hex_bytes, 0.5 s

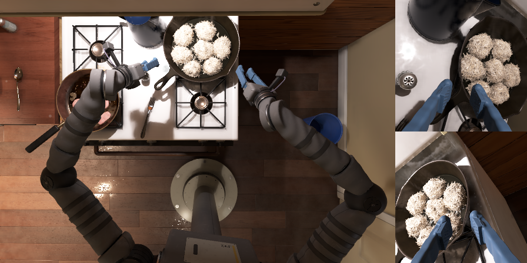R 159 873 206, -23 69 68, 90 42 -12, 28. L -183 860 232, 33 83 45, 90 -42 12, 28. Camera 1047, -1 100 -1, 100 1 0

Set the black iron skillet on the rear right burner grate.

done
